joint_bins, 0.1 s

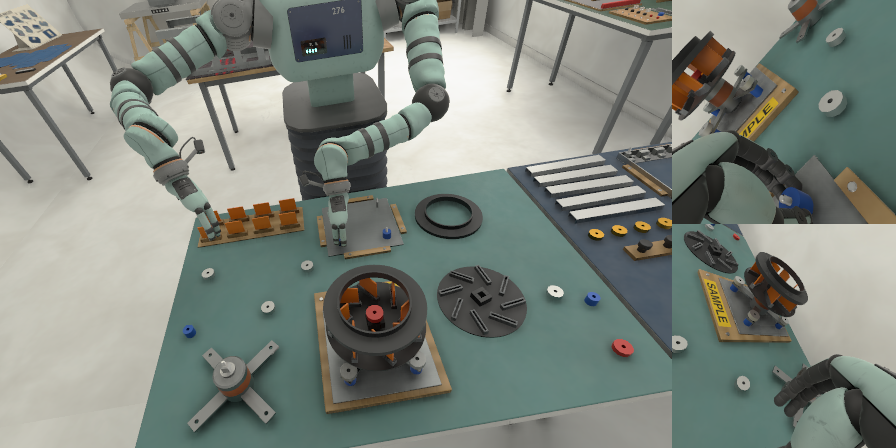R joints 40 69 -38 95 94 -61 14, 527 -328 175, 0 1 -100, 87 50 0, 40, tips 13 13 104, 18 65 105, 4 66 105. L joints 55 9 -72 77 41 -90 109, 472 -60 24, 0 0 -100, -100 0 0, 13, tips 13 -26 105, 20 -51 105, 5 -53 105. Torso joints 316. Base. Camera 1098 -89 644, -74 3 -67, 13 99 -10

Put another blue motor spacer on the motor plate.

128 128 128 128 128 128 128 128 128 128 128 128 128 128 128 128 128 128 128 128 127 128 129 128 0 128 128 128 128 128 128 128 128 128 128 128 128 128
